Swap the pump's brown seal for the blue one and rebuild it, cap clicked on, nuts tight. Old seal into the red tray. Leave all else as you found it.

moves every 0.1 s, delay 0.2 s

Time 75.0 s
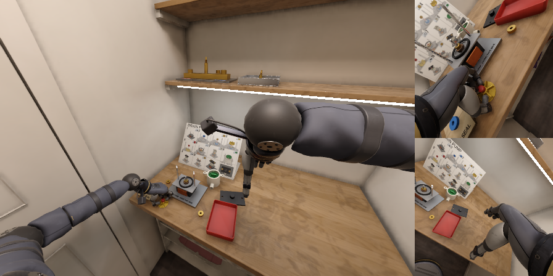C528 R530566321500600500538500593096t515488623i521606624m504606625r487607622l472604602e598522272 L443660370500600500416500445016t517474607i517431608m507456574r490460564l479461558e387595290

L500494500r500499501l500499501e497493502
hold
hold
hold
L501500501
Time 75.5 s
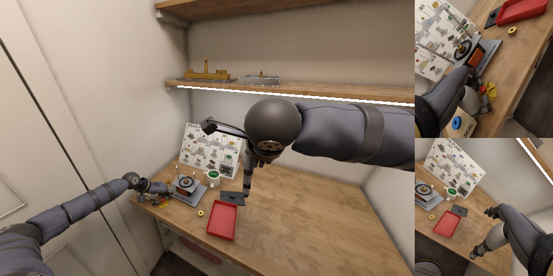C528 R530566321500600500538500593096t515488623i521606624m504606625r487607622l472604602e598522272 L443659370500600500416500445016t517474607i517431608m507456574r490460566l478461560e387593291

L501500502
hold
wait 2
Lt501495500i501505500
hold
Li501505500
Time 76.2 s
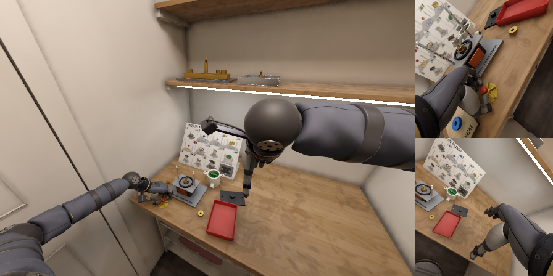C528 R530566321500600500538500593096t515488623i521606624m504606625r487607622l472604602e598522272 L444659371500600500416500445014t517473607i517433608m507456574r490459566l478461560e387593291

Li500505500
Lt500499500i500505500
Lt500498500i501505500
Lt500500499i500501499
Lt500498498i500503498m500500498r500500498l501500498
